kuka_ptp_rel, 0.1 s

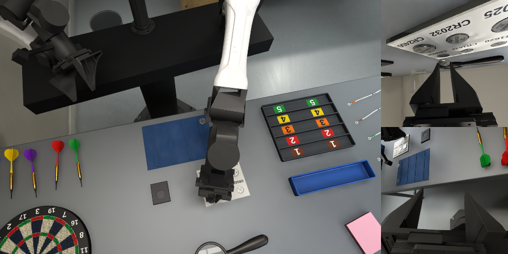R joints 50 -70 162 43 111 -116, 256 -219 113, 70 28 -66, -16 -83 -53, 75. L joints 27 47 73 9 90 -1, 611 24 28, 69 -34 -63, 46 89 2, 19. Camera 665 -49 631, -39 13 -91, 32 95 0

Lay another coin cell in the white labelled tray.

L: PTP_REL {A1 -0.01, A2 -0.30, A3 0.55, A4 -0.55, A5 -0.03, A6 0.11}
L: GRIP(17.6)
